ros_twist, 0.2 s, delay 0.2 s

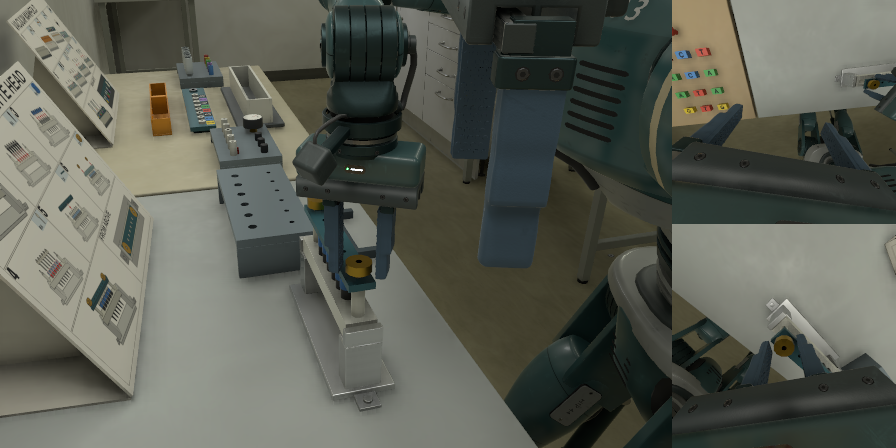R 340 105 148, 0 0 -100, 98 -19 0, 36. L 273 351 342, 0 0 -100, 0 -100 0, 110. Base. Camera 325 633 458, 7 -89 -46, -100 -7 0

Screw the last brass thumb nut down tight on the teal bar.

right_twist: {linear: {x: 0.000, y: 0.000, z: 0.000}, angular: {x: 0.00, y: 0.00, z: 0.02}}
right_gripper: {position: 0.000}
left_twist: {linear: {x: 0.000, y: 0.000, z: 0.000}, angular: {x: 0.00, y: 0.00, z: 0.00}}
left_gripper: {position: 0.110}
cmd_vel: {linear: {x: 0.000, y: 0.000}, angular: {z: 0.00}}
